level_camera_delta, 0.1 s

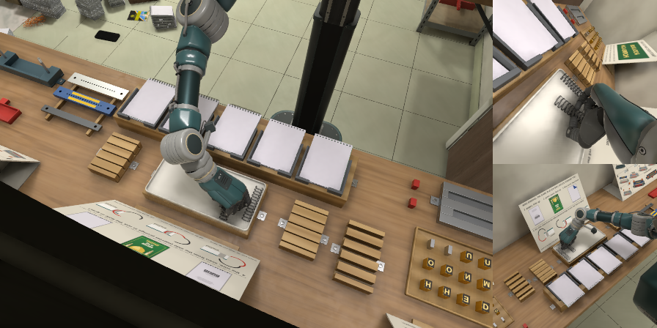R -38 771 317, -6 99 -16, 94 0 -33, 7, tips 17 31 106, 18 62 108, 7 43 69, -9 41 61, -21 40 55. Base. Camera 817, 1 87 49, 100 -1 0

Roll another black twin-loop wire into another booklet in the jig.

R512480510500493500498t500501499i500497499m500500501r500500501l500500501 B500500500
